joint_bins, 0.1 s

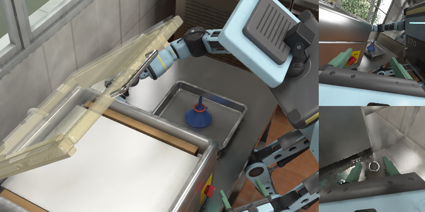R joints 91 49 -71 59 -53 23 -63, 730 -374 593, 72 43 -54, 52 -85 1, 61. L joints 31 45 3 121 128 -72 117, 387 199 775, 0 -100 -8, -99 -1 14, 110. Torso joints 223. Camera 902 958 2039, -21 -67 -72, -96 28 2

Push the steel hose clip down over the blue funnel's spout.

127 126 130 125 129 129 125 143 128 128 128 128 128 128 128 255 128
